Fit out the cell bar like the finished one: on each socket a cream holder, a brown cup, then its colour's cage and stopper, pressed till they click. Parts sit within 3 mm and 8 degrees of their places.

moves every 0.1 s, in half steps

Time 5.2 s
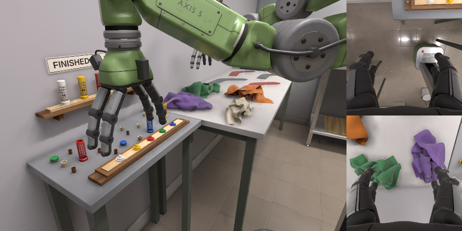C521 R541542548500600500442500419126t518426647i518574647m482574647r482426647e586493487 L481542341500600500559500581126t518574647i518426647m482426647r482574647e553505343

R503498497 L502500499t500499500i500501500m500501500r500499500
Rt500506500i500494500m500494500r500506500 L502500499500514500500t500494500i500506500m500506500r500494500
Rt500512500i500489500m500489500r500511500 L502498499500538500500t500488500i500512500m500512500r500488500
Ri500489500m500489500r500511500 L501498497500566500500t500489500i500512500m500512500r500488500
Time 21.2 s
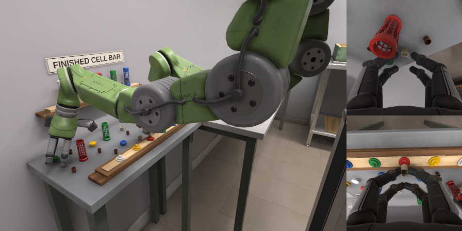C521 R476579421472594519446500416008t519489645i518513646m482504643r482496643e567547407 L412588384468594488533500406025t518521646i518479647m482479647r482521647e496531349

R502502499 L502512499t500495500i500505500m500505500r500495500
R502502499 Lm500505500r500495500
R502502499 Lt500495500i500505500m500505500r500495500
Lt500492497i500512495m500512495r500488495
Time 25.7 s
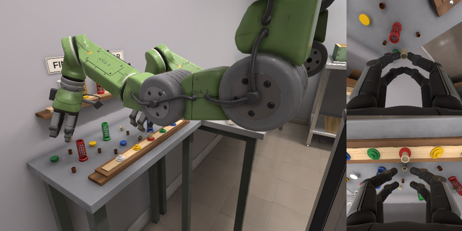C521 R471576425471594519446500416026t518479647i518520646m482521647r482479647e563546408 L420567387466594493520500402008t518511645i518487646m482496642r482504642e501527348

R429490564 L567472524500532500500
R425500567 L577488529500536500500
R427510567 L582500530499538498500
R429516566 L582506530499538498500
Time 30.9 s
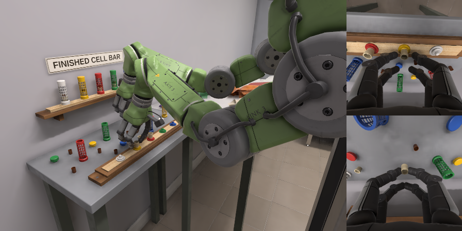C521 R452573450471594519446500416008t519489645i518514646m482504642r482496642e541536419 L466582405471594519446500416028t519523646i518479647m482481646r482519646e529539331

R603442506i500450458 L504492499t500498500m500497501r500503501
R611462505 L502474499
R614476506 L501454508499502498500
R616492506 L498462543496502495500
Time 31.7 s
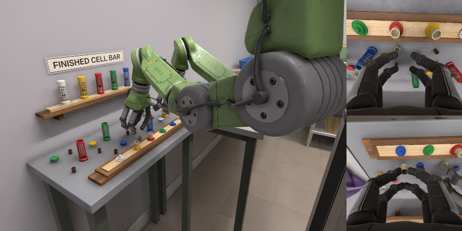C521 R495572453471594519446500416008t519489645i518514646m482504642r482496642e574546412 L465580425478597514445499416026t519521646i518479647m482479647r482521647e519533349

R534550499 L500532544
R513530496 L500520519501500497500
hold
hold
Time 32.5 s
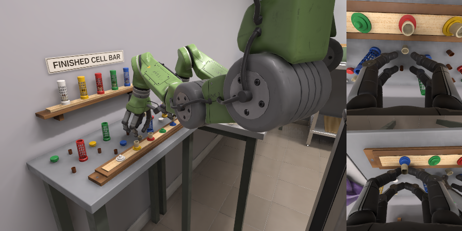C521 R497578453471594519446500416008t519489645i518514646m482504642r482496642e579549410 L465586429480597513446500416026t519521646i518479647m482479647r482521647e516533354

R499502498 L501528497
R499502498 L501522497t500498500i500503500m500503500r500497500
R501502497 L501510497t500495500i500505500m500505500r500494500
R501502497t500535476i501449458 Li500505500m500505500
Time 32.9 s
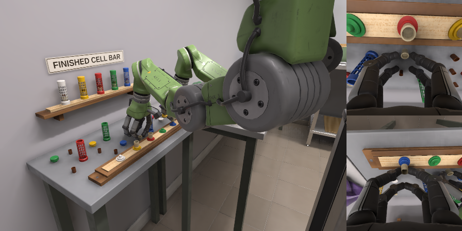C521 R497579453471594519446500416008t519489645i518514646m482504642r482496642e579549410 L465589429480597513446500416020t519518646i518482647m482482647r482518647e517534354

R502502499 L501500497t500495500i500505500m500505500r500495500
R502502499 Lt500497499i500506498m500506498r500494498
Ri501450458 Lt500488495i500518492m500518492r500482492
R501502497i501450458 Lt500481491i500527486m500527486r500473486
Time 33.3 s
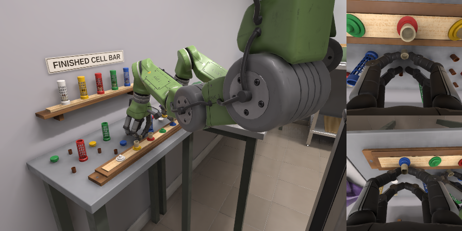C521 R497579453471594519446500416008t519489645i518514646m482504642r482496642e580549410 L465590429480597513446500416011t519514646i518487645m482493643r482506643e517534354

R499506498i501449458 Lt500482492i500525488m500522489r500478489
R501510497i501449458 Lt500484493i500522490m500516492r500484492
R501514497i501449457 Lt500486494i500520492m500513494r500487494
R503520497i501449457 Lt500487495i500518493m500511495r500488495
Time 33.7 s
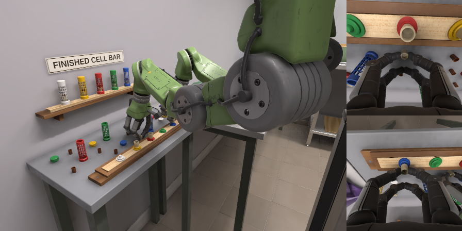C521 R497580453471594519446500416008t518489645i518513646m482504642r482496642e580550410 L465589429480597513446500416010t519513646i518487646m482494643r482505643e517534354

R503526497i501450458 Lt500489495i500517493m500510496r500490495
R503532497t500535476i501450458 Lt500490496i500515494m500508497r500492496
R503532497t500536475i500450460 Lt500492497i500513495m500506498r500495498
Rt500529482i500459473m500468476r500532476 Lt500494498i500510496m500504499r500497499
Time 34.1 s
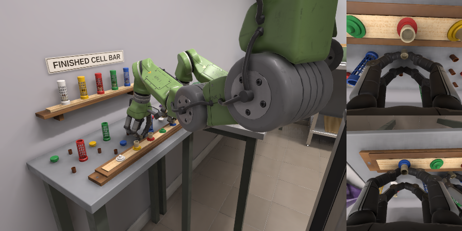C521 R497582453471594519446500416008t518489645i518513645m482504642r482496642e580550410 L465589429480597513446500416011t519514646i518486646m482494644r482506644e517534354

R504514499t500511496i500484494m500487494r500513494 Lt500495498i500509497m500502499r500498499
R504502499t501500500i500500501m500500501r500500501 Lt500496498i500506498m500501500r500499500
R502500499t501500500m500499500r500501500 Lt500497498i500504498m500499500r500501500
Ri500499500m500499499r500501499 Lt500497499i500503499m500498501r500502501
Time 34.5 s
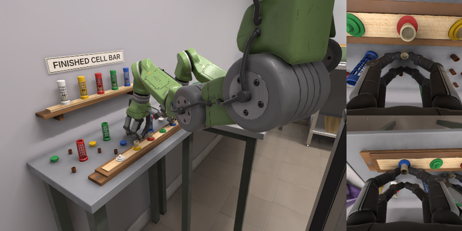C521 R497582453472594518446500416012t518487646i518515646m482507644r482493644e580550410 L465590429480597513446500416012t519514646i518486646m482492644r482507644e517534354

Li500504499m500499500r500501500
Lt500494498i500509497m500504498r500496498
Ri500497499 Lt500493497i500511496m500506497r500494497
Rt500502499 Lm500505498r500495498
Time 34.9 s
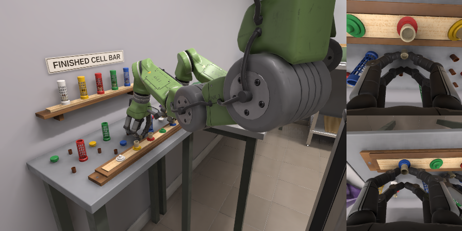C521 R497582453471594519446500416012t518487646i518516646m482507643r482493643e580550410 L465589429480597513446500416011t519514646i518486646m482493644r482506644e517534354

Rt500496499i500503499m500505500r500495500 L499488498t500484493i500523489m500516492r500484492e499502503
R501502497500502500500t500492500i500505499m500510501r500490501e502496499 L501466496t500472484i500540474m500532478r500468478e499500503
R503500497t500490501i500507500m500511502r500489502e502496499 L496444482t500463475i500549460m500542464r500458464e500490494
R502496499t500495502i500505501m500510503r500490503e498498501 L491430461i500549459r500459464
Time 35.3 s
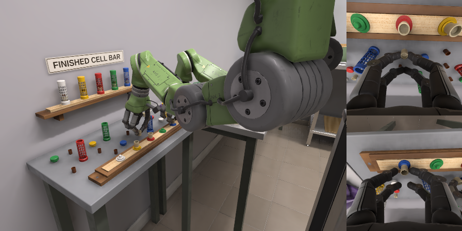C521 R497582453472594519445500416026t518479646i518520645m482516645r482484645e580549410 L464582427480597514445500416008t519512645i518487646m482495643r482504643e517534353

R499484503501502502500t500499501i500502501e494496502 L486438433e501490485
R492462509503504503500i500500501m500504501 L482454413t499464475
R477448527506508506500r500498501 L478478402
R456448553508518512500 L476494398
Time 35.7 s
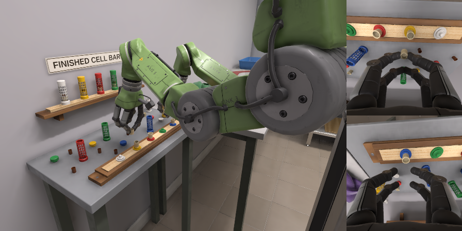C521 R494574457469592522442500419026t518479646i518522647m482520646r482480647e578548411 L460574409480597514445501416008t518512645i518487646m482495643r482504643e519534344

R439462575511526515500r500499500 L475506401
R429478585515528518500 L478516408
R426494586518528517500 L483520425
R427508584518528517500 L489522447498500501500
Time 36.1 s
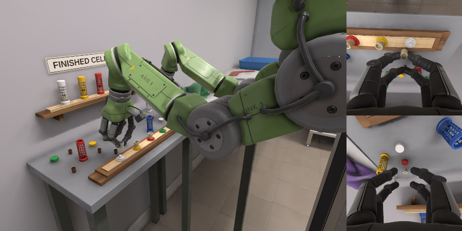C521 R479571475465586538427501432026t518479646i518521647m482521646r482479647e566547418 L456577392480597514445501416008t518512645i518487646m482495643r482504643e523536334

R429524577516526516500 L494518468
R431538572515522512500 L499510484
R443546555511514509500
R457546535506508506500
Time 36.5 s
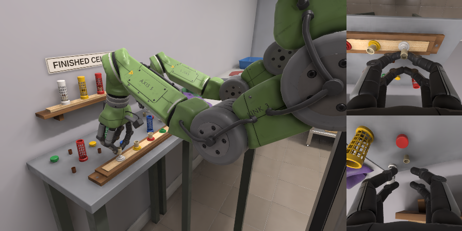C521 R466579489466580550418500443026t518479646i518521647m482521646r482479647e555545423 L455579389480597514445500416008t518512645i518487646m482495643r482504643e525538332

R477534518
R492516507
hold
R501498497503500501500 L502498499
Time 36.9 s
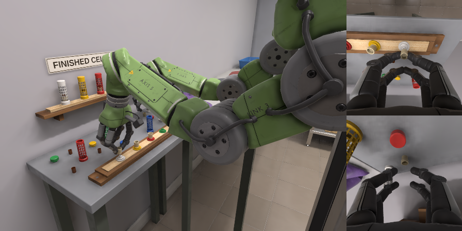C521 R464582490465579550418500443026t518479646i518521647m482521646r482479647e553545424 L455579389480597513445500416008t518512645i518487646m482495643r482504643e525538332

hold
hold
R499514498 L502500499
R499528496 L504500501
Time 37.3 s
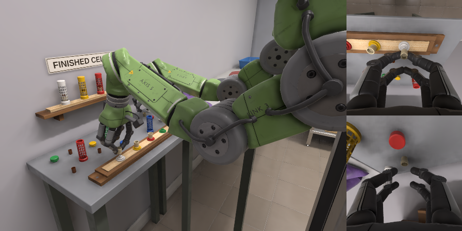C521 R463584490465579551417500444026t518479646i518521647m482521646r482479647e553545424 L455579390480597513445500416008t518512645i518487646m482495643r482504643e525537332

R501530496 L504502501
R501520497t500502500i500497500m500498500r500503500 L502502499
R502510499t500505500i500495500m500496500r500505500 L501502497
Ri500495500 L501502497
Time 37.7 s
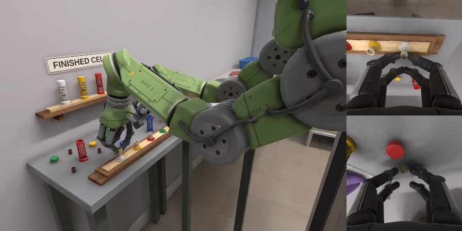C521 R463588490465579551417500444020t518482646i518518647m482519646r482482647e554546423 L456580390480597513445500416008t518512645i518487646m482495643r482504643e525538332

Rt500505500i500495500m500496500r500505500 L502502499
Ri500496500m500496500 L502502499
Rt500507497i500489496m500490496r500511496 L502502499
Rt500515494i500478490m500479491r500521490 L502502499
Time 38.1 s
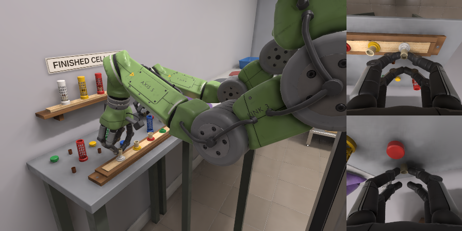C521 R463588490465579551417500443012t518486646i518514646m482511645r482490645e554546423 L456580390480597513445500416008t518512645i518487646m482495643r482504643e525538332

Rt500517492i500476488m500478489r500523488 L502506499
Rt500515494i500478490m500486494r500515493 L502510499
Rt500514494i500480491m500489495r500512495 L502514499
Rt500512495i500482492m500491496r500509496 L504520499t501465476i499550458
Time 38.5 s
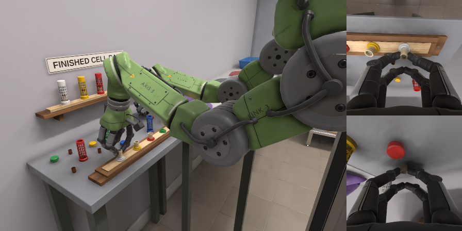C521 R463588490465579551418500443010t518487646i518513646m482506643r482495643e554546423 L456581390479597514445500416008t518511645i518487646m482495643r482504643e525538332

Rt500511496i500484494m500493497r500507497 L503526497
Rt500509497i500487495m500495499r500505498 L505532496
Rt500508497i500488496m500496499r500504499 L506532498
Rt500507497i500490496m500498499r500502499 Lt500472483i500541472m500533475r500467475
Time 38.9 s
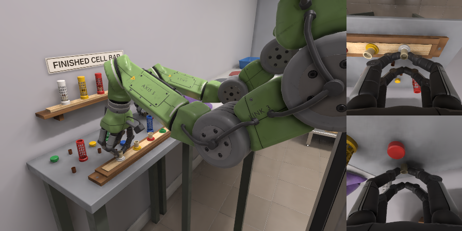C521 R463587490465578551418500443011t518486646i518514646m482507644r482495644e554545423 L456583390479597514445500416008t519512645i518487645m482495643r482504643e525539332

Rt500505498i500493497m500501500r500499500 L504514499t500489496i500516494m500513494r500487494
Rt500504499i500495498m500502501r500498501 L504502499t499500500i500500501m500500501r500500501
Rt500503499i500496499m500503501r500497501 L502500499t500499500m500501500r500499500
Rm500503501r500497501 Lm500501499r500499499
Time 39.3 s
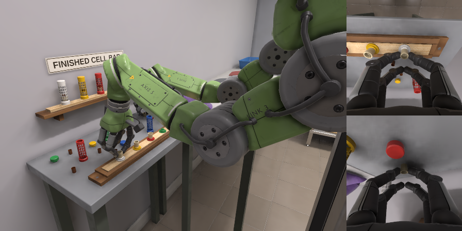C521 R463588490465579551417500443012t518486647i518514646m482509644r482492644e554546423 L456582390480597513445500416012t518514645i518486646m482493644r482506644e525539332

Rt500502499i500496499m500503501r500497501
Ri500496499
R501496497t500506498i500491497m500496499r500504499 Lt500500499i500499500m500500499r500501499
R504478492t500519491i500474487m500478489r500521489 Lt500505500i500494500m500491501r500509501
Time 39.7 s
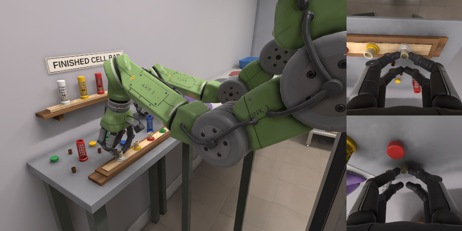C521 R463587490465579551418500443012t518486646i518514647m482510645r482492645e554546423 L456582390480597513445500416014t519515645i518485646m482493644r482507644e525539332

R509458484500498500500t500531481i500458471m500462474r500537473 Lt500508500i500493500m500489502r500511502
R520444459500494500500t500537474i500450459m500459465r500541464 L504500499500502500500t500509501i500494500m500489502r500511502
R532442437500490500500i500451459 L502494499t500504501i500497500m500493502r500508502
R538448420500488500500t500536475i500450458m500460466r500540465 L498482501500506500500t500500501m500496501
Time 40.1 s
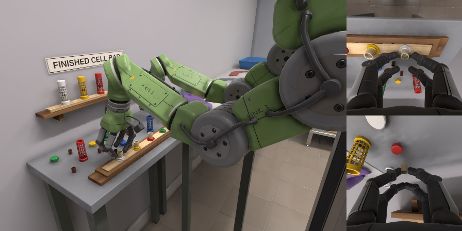C521 R468576480462578549420500439008t518489645i518513646m482505642r482496642e558547420 L456582390480597513444500417028t519523646i518479646m482481646r482519646e525539331

R542458412500488500500 L494472506500512500500m500497501r500503501
R543466409499488498500i500449458 L487474513500524500500
R543472409499488498500 L481482519500534500500
R543476409500488500500 L480488522500538500500
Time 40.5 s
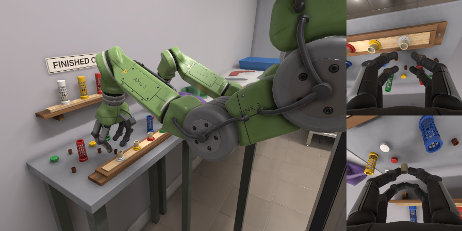C521 R476570462459578546426501433008t518489645i518513646m482505642r482496642e569549412 L453578393483597517430500429026t519521647i518479646m482479647r482520647e522537334

R545480407500486500500 L480490522501540502500t500497500i500502500m500502500r500498500
R546486404498486501500 L482490521501540502500t500496499i500505499m500505499r500495499
R545496407497486499500 L481492519500540500500t500489496i500516494m500517494r500483494
R541518421499488498500 L482494521500538500500t500499500i500502500m500502500r500498500
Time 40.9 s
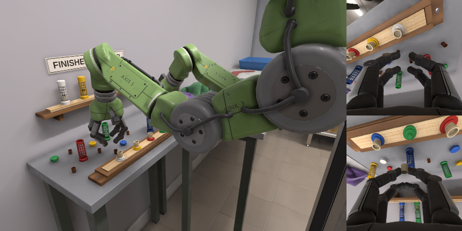C521 R485567443454579541433500426008t518489645i518513646m482505642r482496642e581551407 L449576397489597521413500451011t519514644i518487644m482488644r482512644e516536338

R530538439500492500500 L482496521500538500500t500502501m500497501r500503501
R518548465500496500500 L481496519500540500500i500493503m500492503
R506544487 L481496519501540502500
R503528497 L483498518501538502500
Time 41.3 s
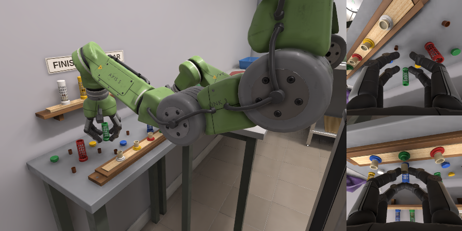C521 R488576437453579541435500424008t518489645i518513646m482505642r482496642e589552406 L445576402495597524402500478020t519518646i518482646m482482646r482518646e509534342

R502510499 L483498518500538500500
L482498516500540500500
L483500518500540500500
L482500516500538500500
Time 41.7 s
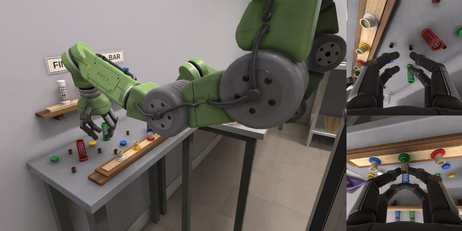C521 R488577437453579540435500424008t518489645i518513646m482505642r482496642e590553406 L441576406502597524400501506020t519518646i518482646m482482646r482518646e502532346

L482502516501538502500
L482510516501536502500
L485520513500532500500
L492534507500520500500
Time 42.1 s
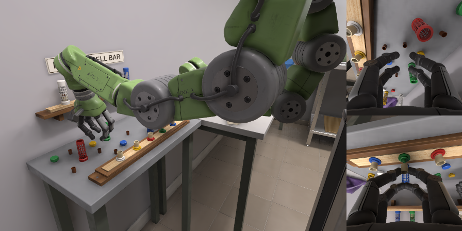C521 R488577437453579540435500424008t518489645i518513646m482505642r482496642e590553406 L437579409508597523405501530020t519518646i518482646m482482646r482518646e496530350

L499542503
L502530499
hold
hold
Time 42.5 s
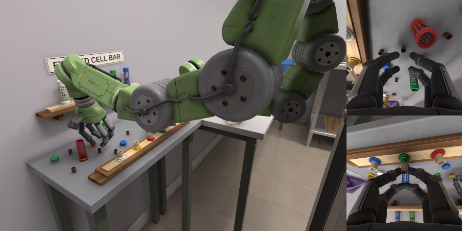C521 R488577437453579540435500424008t518489645i518513646m482505642r482496642e590553406 L437584409508597523405500531020t519518646i518482646m482482646r482518646e495532351

hold
R502500499 L504512501
R502502499 L508526499
L508528499
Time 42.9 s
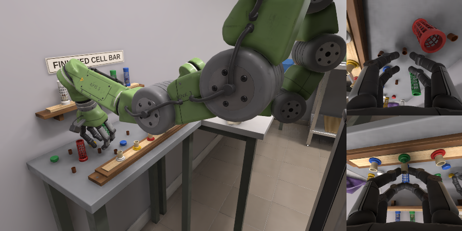C521 R488577437453579540435500424008t518489645i518513646m482505642r482496642e590553406 L438588409508597523405500531020t519518646i518482646m482482646r482518646e496533350

R502502499 L504520499t500498500i500502500m500502500r500498500
R502502499 Lt500496500i500504500m500505500r500496500
R502504499 Lt500496500
L500498500t500496500i500504500m500505500r500496500
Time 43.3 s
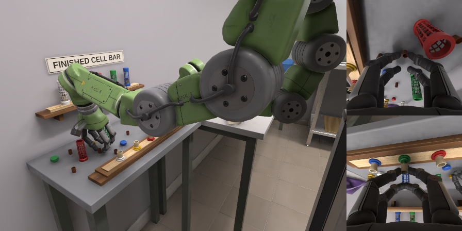C521 R488578437453579540435500424008t518489645i518513646m482505642r482496642e590553406 L438590409508597523405500531013t519515646i518485646m482486647r482515646e497534350

R502502499 Lt500496500i500504500r500496500
R501502497t500535477i500449457 Lt500492497i500512496m500512495r500488496
R501504497 Lt500499500i500501500m500501500r500499500
R502506499 Lt500495498i500507497m500507497r500494497
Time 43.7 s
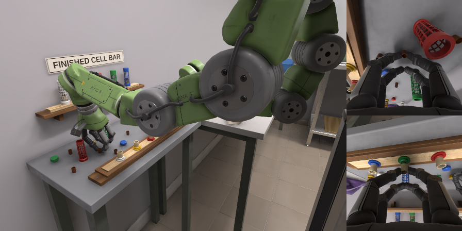C521 R488579436453579540435500424008t518489645i518513646m482505642r482496642e590553406 L438590409508597523405500531008t519512646i518488646m482492645r482508645e496534350

R502510499 Lt500489495i500516493m500512494r500488494
R504514499 Lt500484492i500522489m500519490r500481490
R504520499 Lt500486493i500520490m500516492r500485492
R504526499 Lt500487494i500519491m500515493r500486493
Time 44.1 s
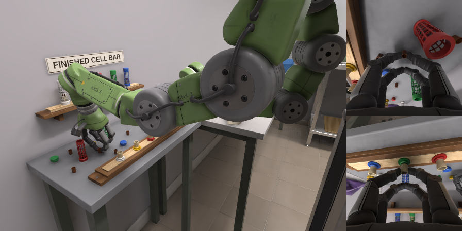C521 R488580436453578541435500424008t518489645i518513646m482505642r482496642e591553406 L438590409508597523405500531005t519511645i518489645m482495643r482506643e496534350

R504530499 Lm500514493
R504528499 Lr500487494
Rt501529483i500459473m500467477r500532476 Lt500488495i500518492m500513494
R504514499t500511496i500484494m500487494r500513494
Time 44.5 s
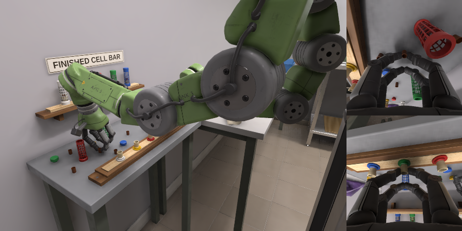C521 R488581436452578541435500424008t517488645i518513645m482505643r482496642e591553406 L438589409507597523405500531005t519511646i518489645m482495644r482506644e496534350

R504502499t500499500i500500501m500500501r500500501 Li500517492r500488494
R502502499m500499500r500501500 Lt500489495i500516493m500512494
R502502499t500501499i500499500m500499499r500501499 Li500515493m500511494r500489495
Lt500490496i500514494m500510496r500490496
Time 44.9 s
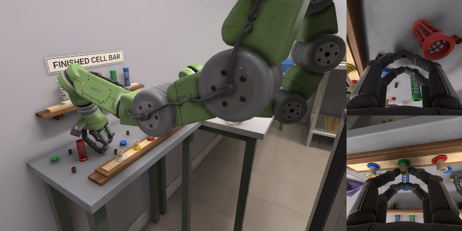C521 R488581436453579540435500424013t517486645i518515646m482507644r482494644e591553406 L438590409508597523405500531006t519511646i518489646m482495644r482506644e496534350

R504500499 Lt500491496m500509496r500491496
Ri500497499
Li500512495m500508496r500492496
Rt501496500i500503499m500506500r500494500 L501488497500498500500t500492497m500507497r500493497
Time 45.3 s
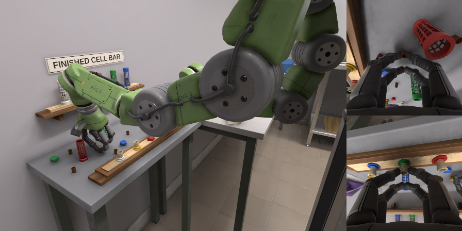C521 R488581436453579540435500424013t517486645i518515646m482508644r482494643e591553406 L438590409508597523405500531006t519511646i518489646m482495644r482506644e496534350

R502500499500498500500t501493501i500505499m500510502r500489502 L505468496500492500500i500511496
Rt502491501i500506499m500511502r500488502 L510454492500484500500
Rt501495501i500504501m500509503r500490503 L517458488500472500500t500492497i500510496m500506497r500494497
R500484500t500499501 L520466483500466500500t500493497m500505497r500495498
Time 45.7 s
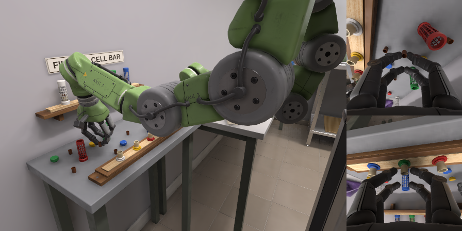C521 R488581436453579540436500423027t519478646i518521646m482519646r482482646e591553406 L440582407504597524401500516006t519511646i518488646m482495644r482506644e499533348

R498462501m500503501r500496501 L521474480500462500500t500494497i500509496m500504498r500496498
R482440502497500497500 L519480481500462500500t500495498i500508497
R455428505492496490500 L519484481500462500500
R423436509489494485500t500502499i500498499m500498499r500502499 L518486484500462500500t500493497i500510496m500506498r500494498
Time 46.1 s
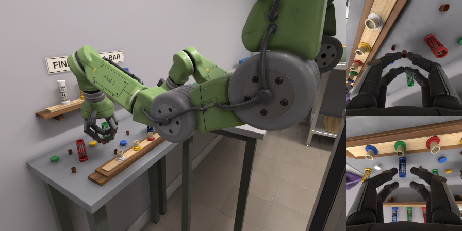C521 R482569437456582536437500422026t518479647i518521647m482520647r482479646e582551407 L444577403497597524401499489007t519511646i518489646m482494644r482507644e506534344

R403462512485490482500t500508497i500490497m500489497r500511497 L517490482499464498500t500492497i500511496
R395492514485490480500t500503499i500497499m500498499r500502499 L519490481501464497500m500507497r500493497
R397518513485490480500t500508498i500489497m500490497r500510497 L521490480502462499500r500494497
R408542510485490482500t500497502i500503502m500504502r500496502 L521492480500462500500t500493498i500510497m500505498r500495498
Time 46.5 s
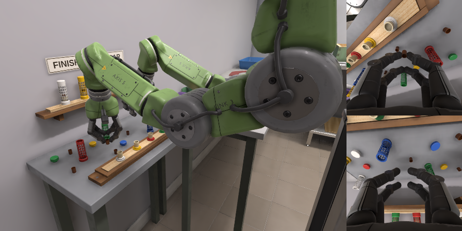C521 R460569440467591525442501418011t518486645i518514644m482513644r482487644e555543412 L447576400491597523407500463006t519511646i518488646m482494644r482506644e512535340

R427562508489492487500 L521494480500464500500t500494498i500508497m500504499r500496499
R451568506493494492500 L521494480500464500500t500495498i500507497m500503499r500497499
R475562502497496497500 L521494480500462500500t500496498i500506497m500501499r500499499
R491544499498498501500 L521494480500462500500t500497499i500504498m500500499r500501500
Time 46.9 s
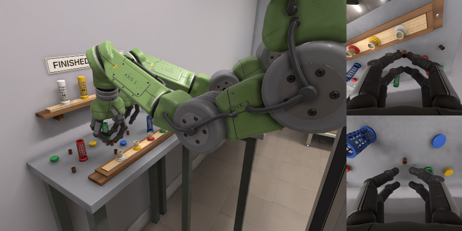C521 R451582441472594519445501416020t518482647i518518647m482518647r482482647e543539415 L450575395485597520420500440007t519511646i518488646m482494645r482507645e517535337

L523496480500462500500t500498499i500503499m500499500
R502504499 L521498480499464498500i500504499
R504500501500500500500 L518502479499466498500t500496498i500506498m500502499r500498499
L517504482500470500500t500495498i500507498m500503499r500497499
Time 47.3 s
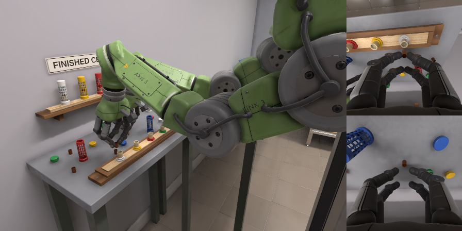C521 R451583441472594519446500416020t518482647i518518647m482518647r482482647e543540415 L454575391481597515438500421007t519511646i518488646m482493645r482508645e522535334

L515508487500476500500t500494498i500508497m500504499r500496499
L510506492498486501500i500509496m500505498r500495498
Li500509497
R502500499 Lt500495498i500507497m500503499r500497499
